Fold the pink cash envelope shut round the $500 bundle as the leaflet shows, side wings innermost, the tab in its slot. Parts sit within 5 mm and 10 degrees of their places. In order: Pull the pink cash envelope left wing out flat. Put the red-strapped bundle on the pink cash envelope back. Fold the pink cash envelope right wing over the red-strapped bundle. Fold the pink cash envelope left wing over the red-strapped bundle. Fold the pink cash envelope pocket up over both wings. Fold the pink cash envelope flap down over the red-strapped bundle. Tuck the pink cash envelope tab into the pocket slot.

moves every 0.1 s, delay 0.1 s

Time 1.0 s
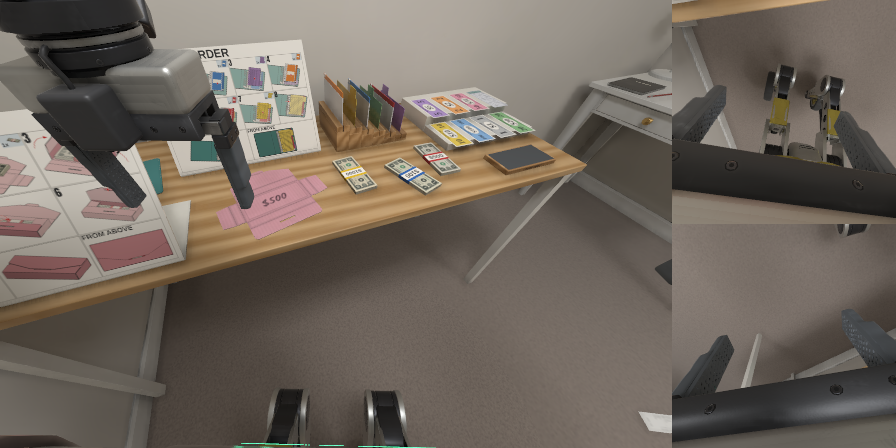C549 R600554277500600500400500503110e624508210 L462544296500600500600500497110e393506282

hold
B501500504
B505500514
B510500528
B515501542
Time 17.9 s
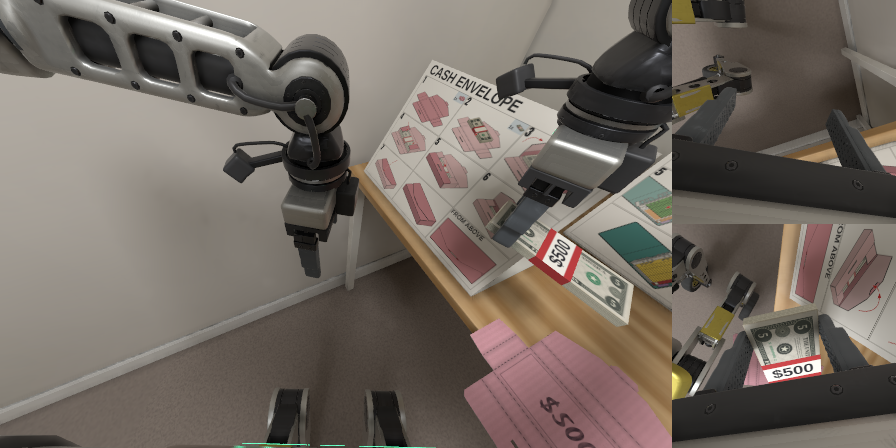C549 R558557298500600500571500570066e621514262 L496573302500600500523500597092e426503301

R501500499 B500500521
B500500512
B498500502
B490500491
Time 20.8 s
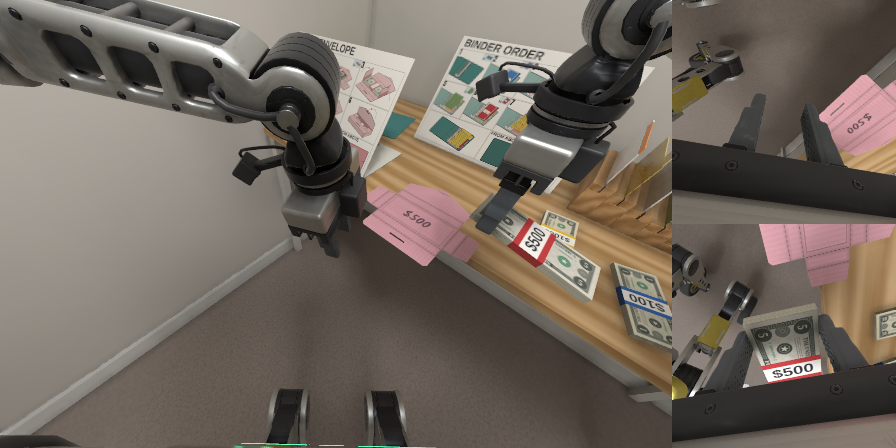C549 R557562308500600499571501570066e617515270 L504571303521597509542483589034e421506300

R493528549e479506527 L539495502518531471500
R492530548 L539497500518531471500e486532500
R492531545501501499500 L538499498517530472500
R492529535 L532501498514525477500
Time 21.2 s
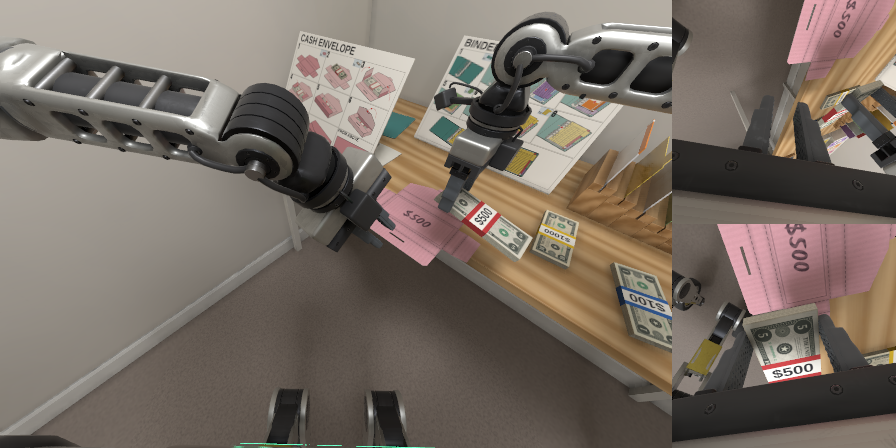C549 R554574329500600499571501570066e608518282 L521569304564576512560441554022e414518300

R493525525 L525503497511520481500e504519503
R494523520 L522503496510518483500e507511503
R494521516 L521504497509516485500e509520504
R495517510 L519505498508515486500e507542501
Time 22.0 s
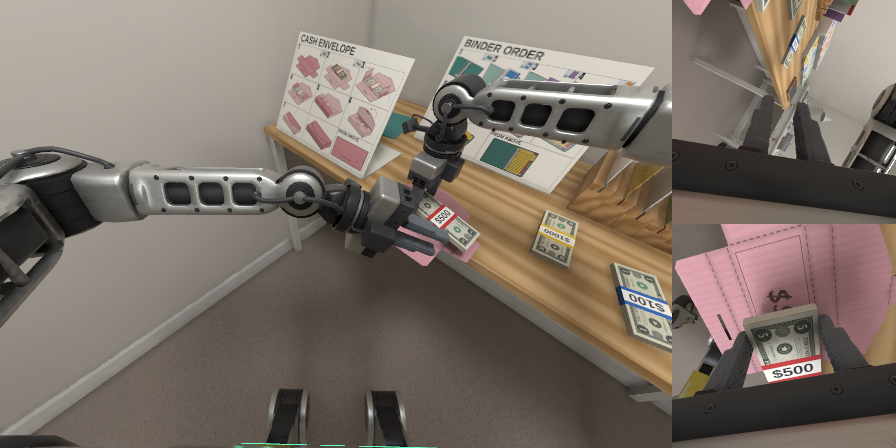C549 R549593345500600500572500569066e597527292 L541572301592535484535407502022e419549300

L517509497502493491500
L517508496500488492500e509489508
L517507494498488491500e517462520
L515508497498485492500e530448524
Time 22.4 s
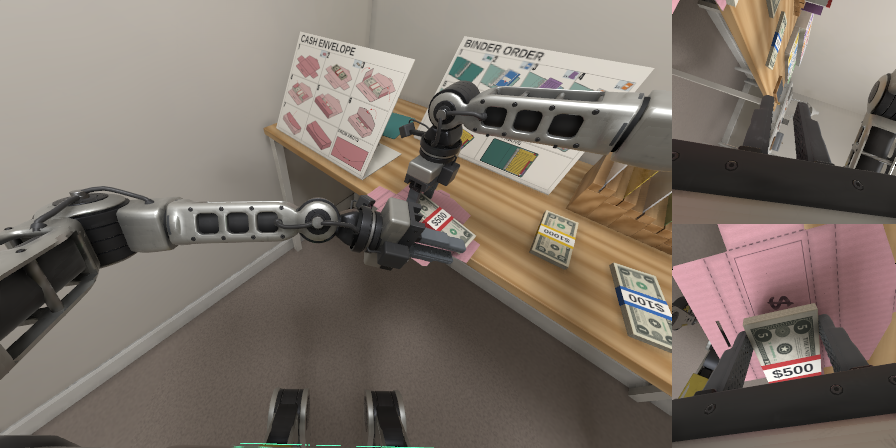C549 R549595345500600500572500569066e596528293 L548576300597521490521402500022e423557299

L511513502497481494500e534465516
L510517505497478495500e532493507
L510516503496479494500
L511520506495474492500
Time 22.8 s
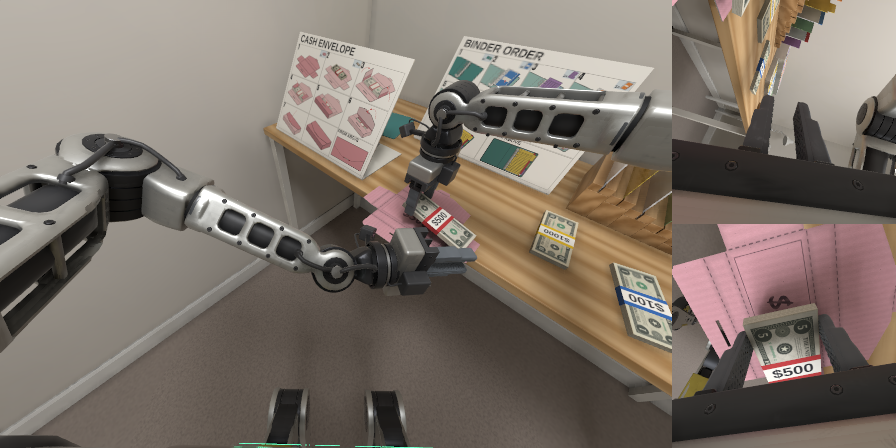C549 R549594345500600500572500569066e596528293 L554581299598511515510401508022e437544306

L510527511493465489500
L505528513493464489500
L500522512494471491500
L498513508496482495500
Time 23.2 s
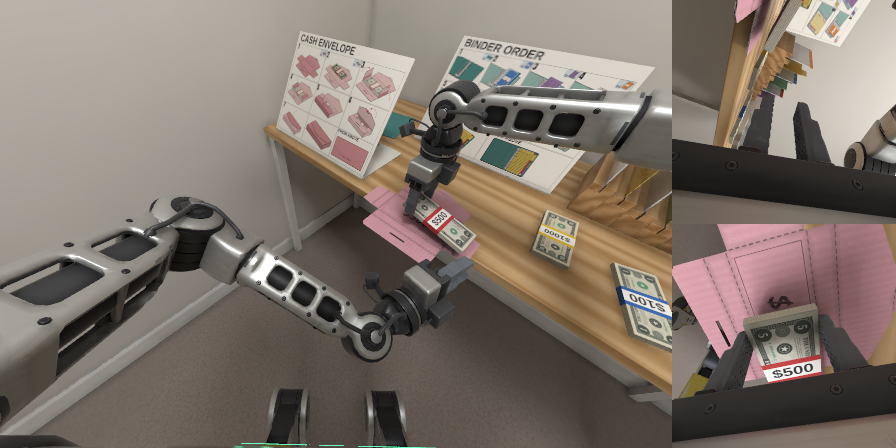C549 R549594345500600500572500569066e596528293 L558591303582502557490402518022e451565298

L499505504498492498500
hold
hold
hold
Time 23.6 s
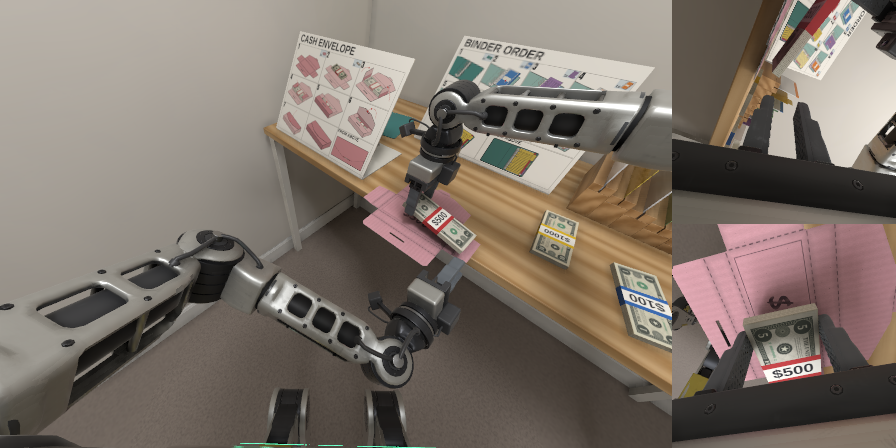C549 R549594345500600500572500569066e596528293 L558595305572500569482403519022e455572293

hold
hold
L501499501
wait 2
R500501500 L500502500501500500500
R497507502500502500500 L502508502503500503500
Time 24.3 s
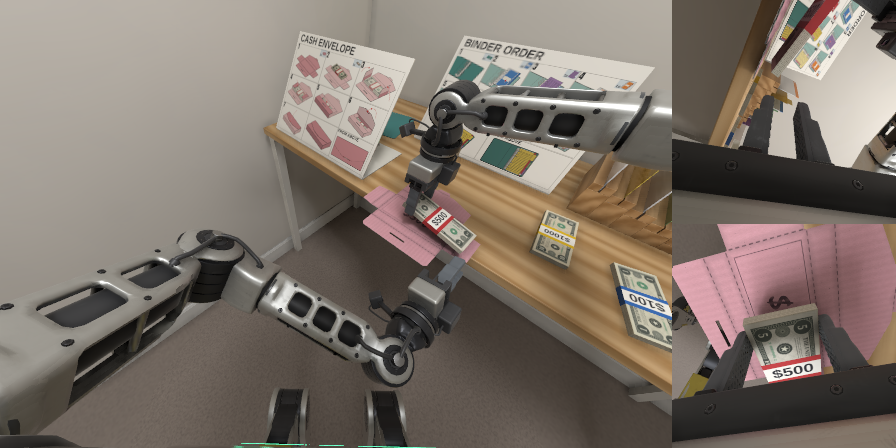C549 R549594345500600500572500569066e596528293 L558595306572500569482403519022e455572293

R495514504500503500500 L505515504506500506500
R497518503 L508519507508501508500
R499518501 L509519510509500509500
R500515500 L511514512509500508500
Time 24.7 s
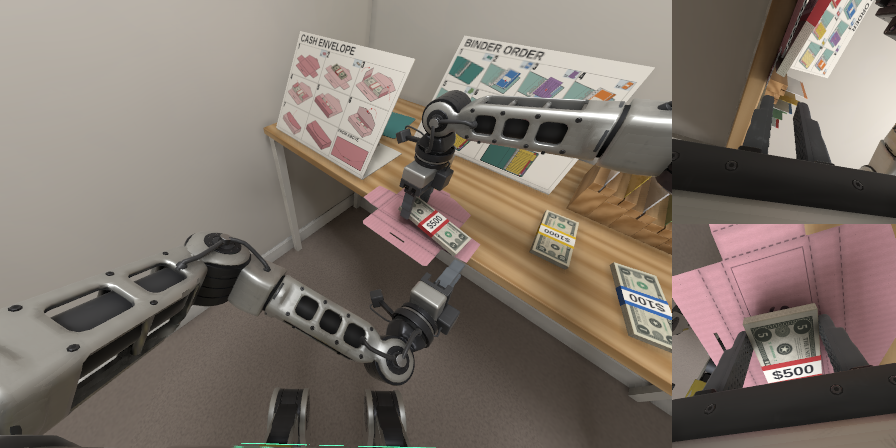C549 R547599347501600500574500567066e594530294 L560600307572500569490401511022e458573292

R500510500 L513509513507500507500
R500506501 L515504515504500505500
R500504500 L516501516
L510500511
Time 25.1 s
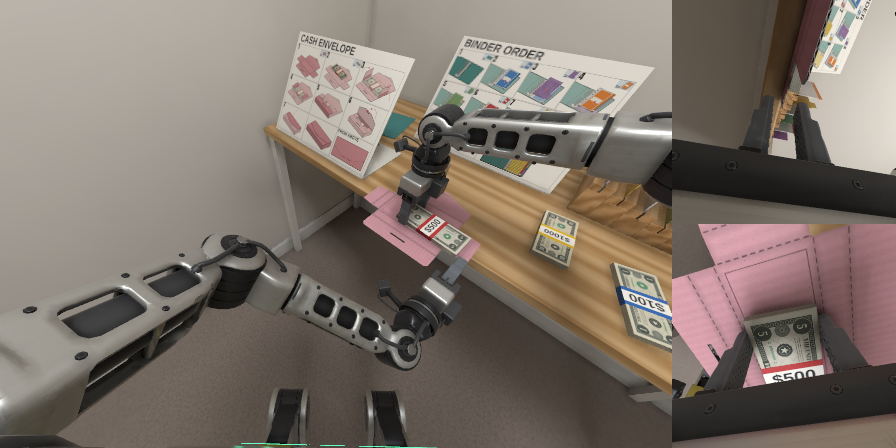C549 R547604347501600499574500567065e593532294 L566605313572500569500400500022e464572291

hold
hold
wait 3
L500501501
hold
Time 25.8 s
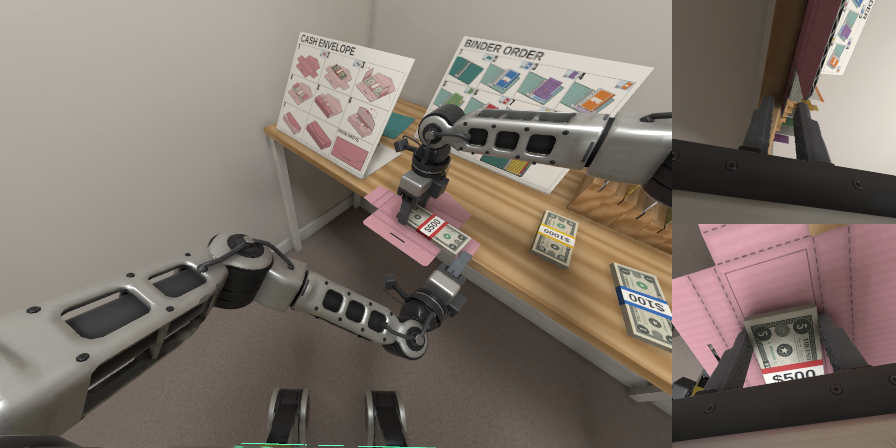C549 R547604347501600500574500567065e594532294 L568604316572500569500400500022e466571291

hold
hold
R500502500
R500500500500500501517
hold
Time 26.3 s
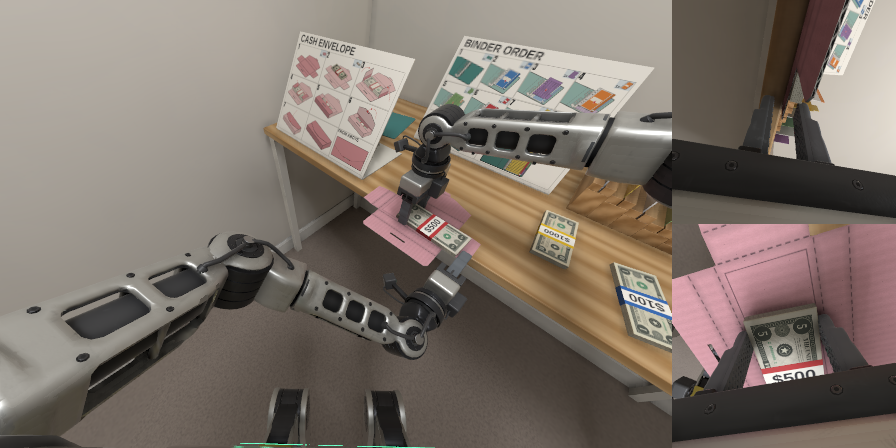C549 R547604347500600500574500567071e594532294 L568605316572500569500400500022e466571291

hold
hold
R501499499
R507498493
R513496486501501500500
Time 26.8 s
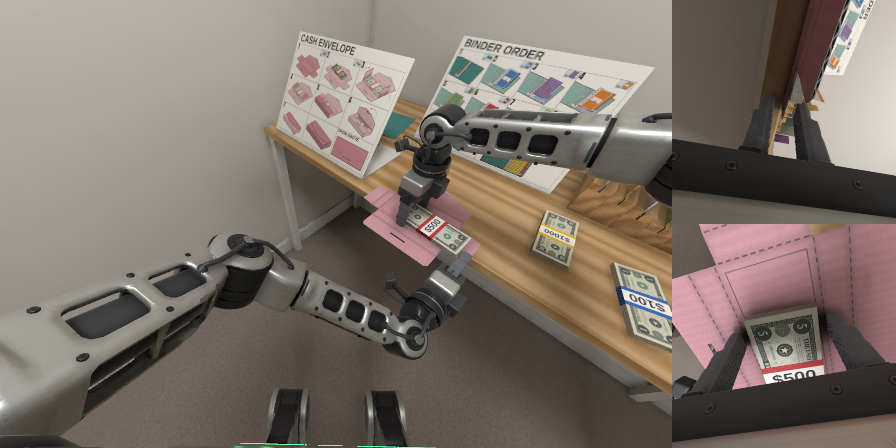C549 R547604346500600500574500567082e594532294 L568605316572500569500400500022e466571291

R518497480
R519500478500501500500
R514502484
R508503491
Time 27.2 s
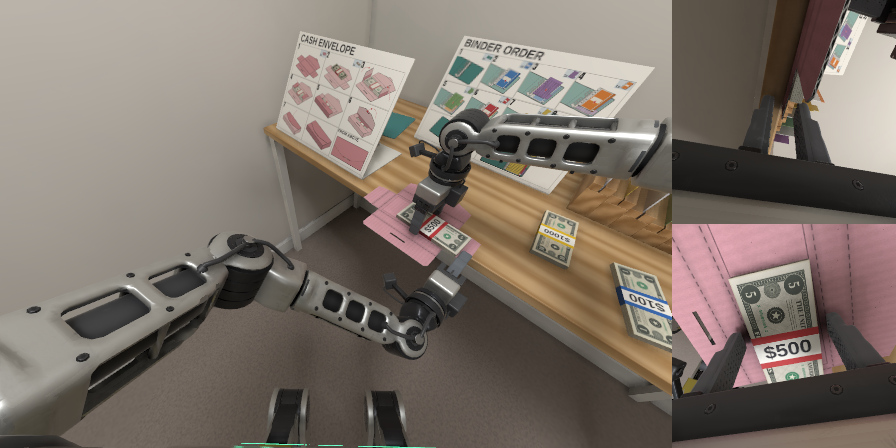C549 R554603338500600501575500566082e603531288 L568605316572500569500400500022e466571291

R503503496
hold
R500500499
R500500499499500500474
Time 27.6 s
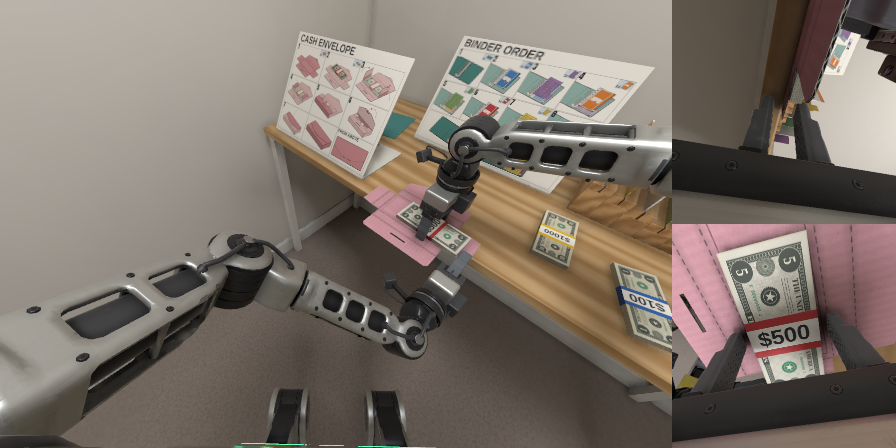C549 R556604336500600501575500566082e605531286 L568605316572500569500400500022e466571291

hold
hold
hold
R500499501
R499496502
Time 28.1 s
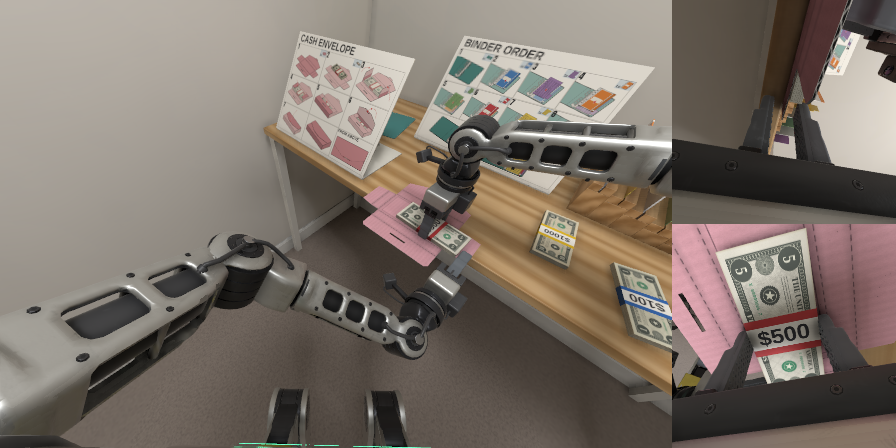C549 R556604336500600500575500566065e605531286 L568605316572500569500400500022e466571291

R495495506500499500500
R490497512501496500500
R487499515
R488500515500498500500
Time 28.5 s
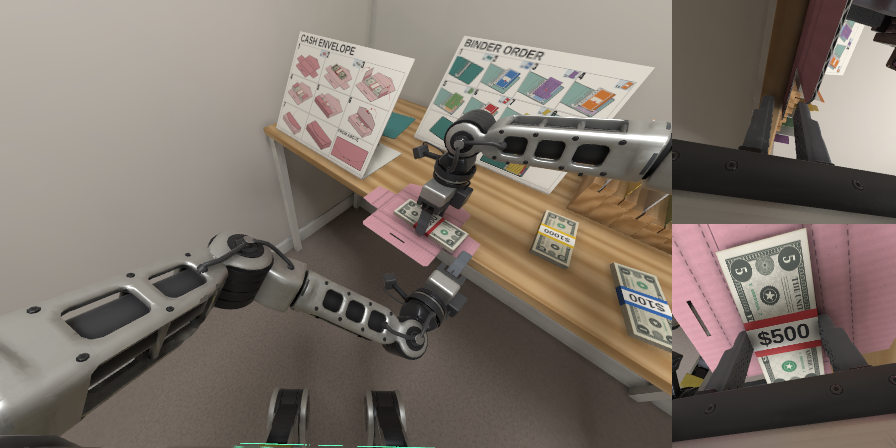C549 R554602339500600500573500568065e603531288 L568605316572500569500400500022e466571291

R491502512
R495504506
R498504502
R499504500
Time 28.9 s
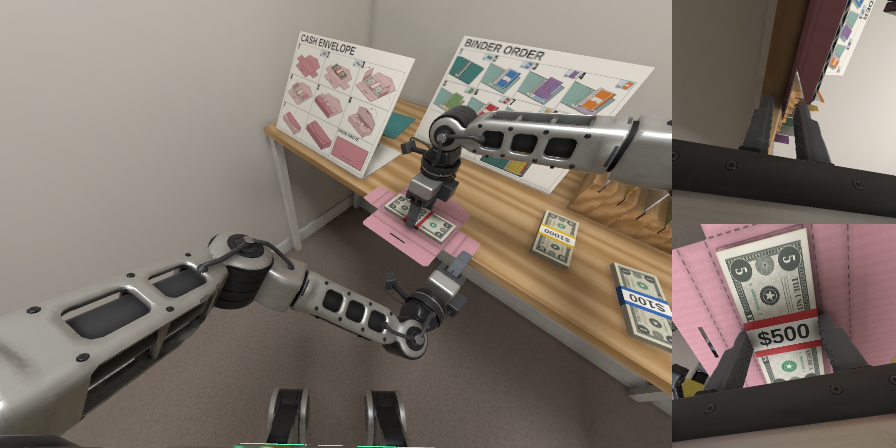C549 R550603343500600500572500569065e598532291 L568605316572500569500400500022e466571291

R500504500
hold
hold
L500500500500500500478
hold
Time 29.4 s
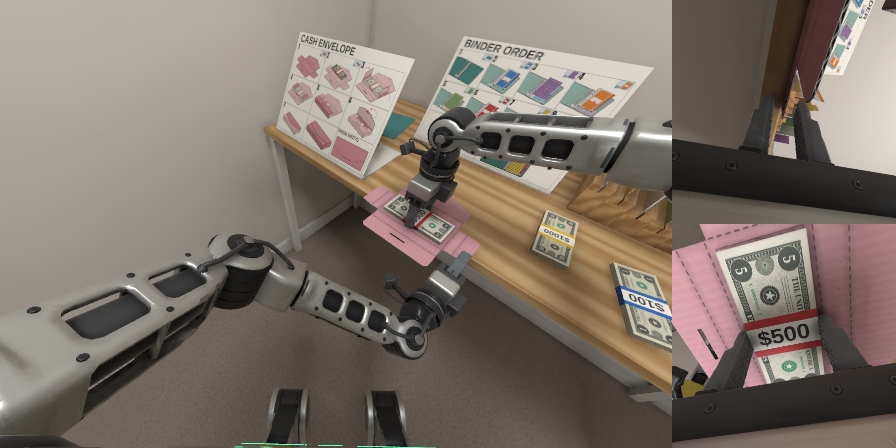C549 R550604344500600500572500569065e598532292 L568605316572500569500400500022e466571291

hold
hold
L500499501495500495500
L499496501486500486500
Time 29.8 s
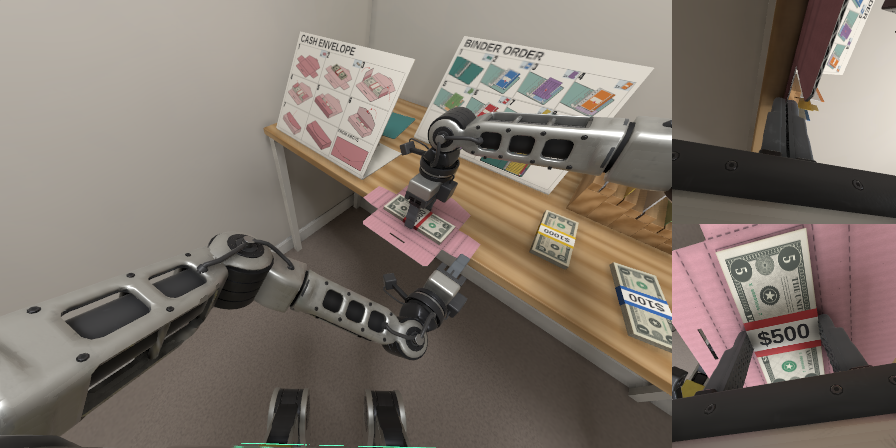C549 R550604344500600500572500569065e598532292 L568605316572500569499400501000e466571291

L499493502476500476500e491506498
L498491503468500468500
L496491504463500464500
L495492505462500463500
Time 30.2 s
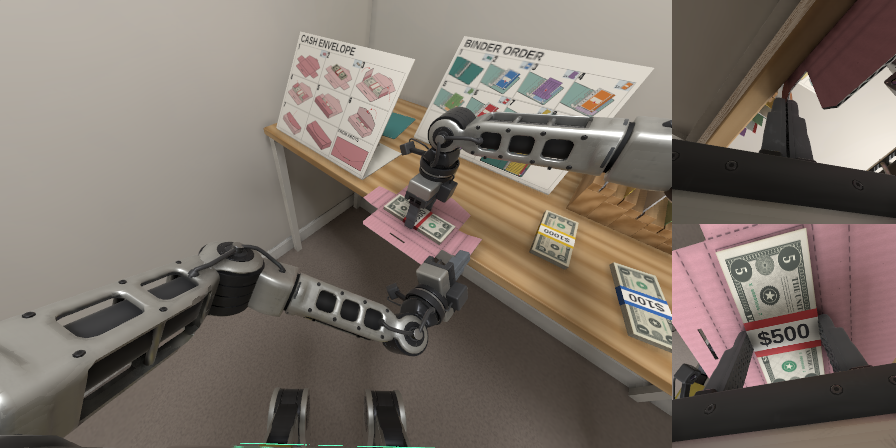C549 R550604344500600500572500569065e598532292 L568601317572500569462416539000e462574290

L494494506462500463500
L494495507462500463500
L493497508462500464500
L493498508463500464500e490513488
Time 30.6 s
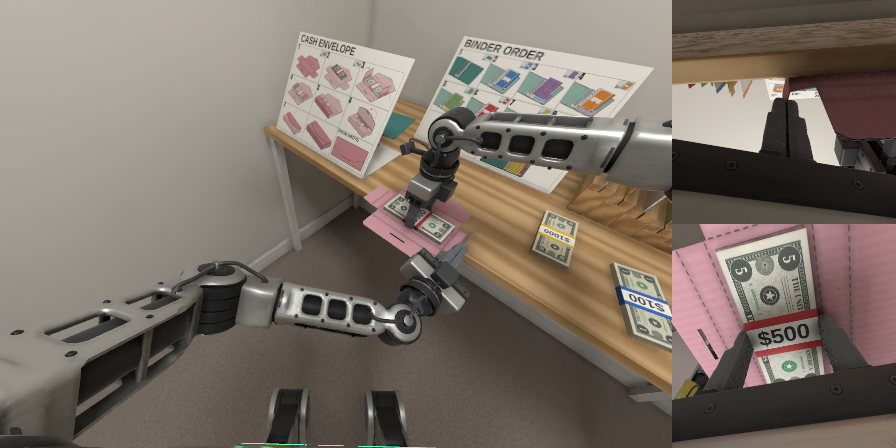C549 R550604344500600500572500569065e598532292 L565598319573499569432480571000e456581286

L493501507463499465500e492513487
L494502507463499466500
L494504506464500466500
L495504506465500467500
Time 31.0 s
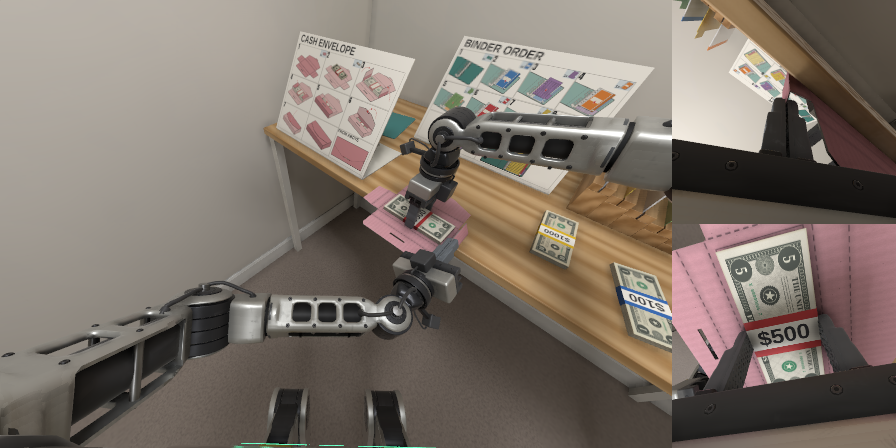C549 R550604344500600500572500569065e598532292 L562598322572499570442554561000e452587279

L496502505471500474500
L496498505482501483500
L496496505490501491500
L495495506494501496500
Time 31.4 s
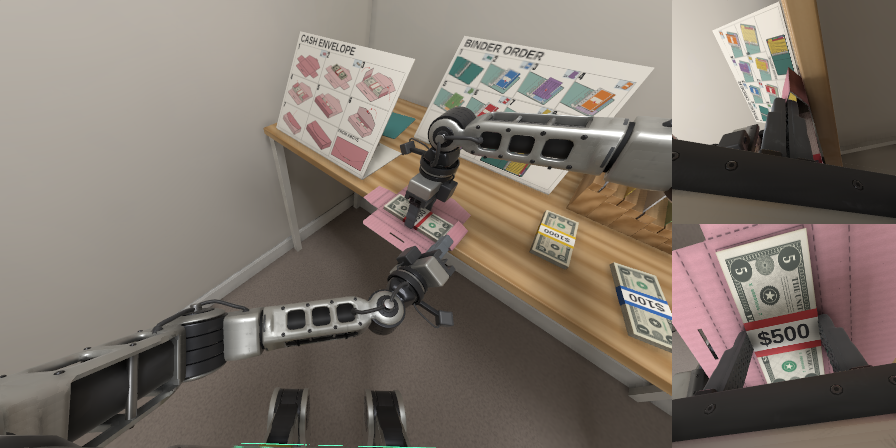C549 R550604344500600500572500569065e598532292 L560598324572499570467588535000e450592273

L494496507496501497500
L493498508497500497500
L493501508496500497500
L493503509496500497500
